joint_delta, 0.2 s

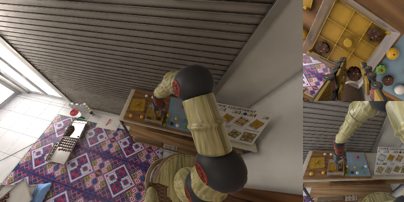R joints -26 17 36 98 -1 34 -2, 464 199 96, -7 -4 -100, 48 -88 0, 29. Torso joints 301. Base. Camera 34 183 945, 56 9 -83, 15 -99 -1

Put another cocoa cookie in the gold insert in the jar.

R501525514490499470500496 B500500500
